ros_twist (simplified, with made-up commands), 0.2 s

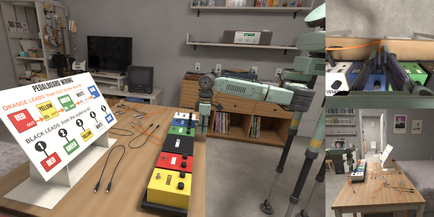R 679 325 823, -2 -1 -100, -10 99 0, 12. Base. Camera 647 1174 1216, 26 -91 -33, -96 -29 5

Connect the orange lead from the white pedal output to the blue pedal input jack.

twist: {linear: {x: 0.043, y: 0.004, z: 0.001}, angular: {x: 0.00, y: 0.00, z: 0.00}}
gripper: {position: 0.000}
cmd_vel: {linear: {x: -0.002, y: 0.000}, angular: {z: 0.00}}
